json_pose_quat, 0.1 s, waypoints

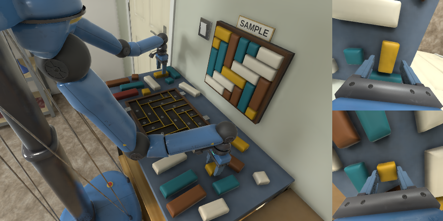R 508 -383 31, 0 0 -100, 12 99 0, 52. L 644 417 53, 0 0 -100, -4 100 0, 71. Base. Camera 99 -677 741, 36 66 -66, 89 -45 4
{"right": {"position": [0.508, -0.383, 0.031], "rotation": [0.002, 0.060, 0.998, -0.001], "gripper": 0.052}, "left": {"position": [0.644, 0.417, 0.053], "rotation": [0.002, 0.018, -1.000, 0.001], "gripper": 0.071}, "base": [0.000, 0.000, 0.000]}

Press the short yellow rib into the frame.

{"right": {"position": [0.507, -0.383, 0.031], "rotation": [0.000, 0.062, 0.998, 0.002], "gripper": 0.038}, "left": {"position": [0.644, 0.416, 0.054], "rotation": [0.002, 0.014, -1.000, 0.001]}, "base": [0.000, 0.000, 0.001]}
